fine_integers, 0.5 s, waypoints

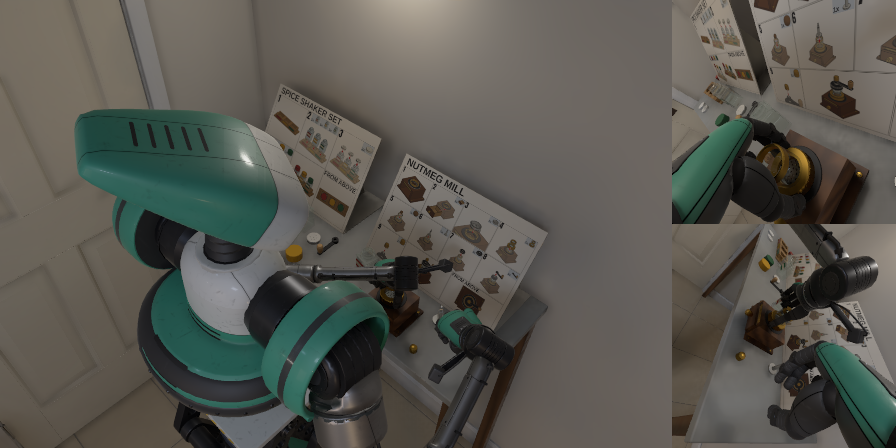R 353 -230 1033, 29 -1 -96, 32 94 9, 27, tips 15 26 124, 24 68 126, 6 68 125, -10 40 66, -21 39 60. L 418 -4 958, 0 1 -100, -51 -86 -1, 55, tips 15 -11 125, 24 -81 126, 6 -80 126, -10 -40 66, -21 -40 60. Base. Camera -301 -532 2051, 51 51 -70, 70 -71 -1
35302,-23046,103320,4834,28041,600,2699,1540,2596,12395,2354,6792,12552,637,6799,12546,-977,4022,6597,-2147,3900,5992,41845,-422,95792,-30247,8219,-49,5498,1485,-1084,12483,2388,-8140,12557,597,-8025,12577,-952,-4030,6593,-2103,-3951,5952,0,0,0

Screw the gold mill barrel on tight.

35269,-22974,103371,4829,28033,595,2717,1538,2593,12391,2352,6800,12550,635,6818,12553,-978,4027,6605,-2111,3978,5951,42030,-237,95710,-26832,16113,64,3788,1640,-3266,12169,2268,-6710,12431,590,-6758,12314,-948,-4026,6085,-2105,-3951,5619,-3,3,-1
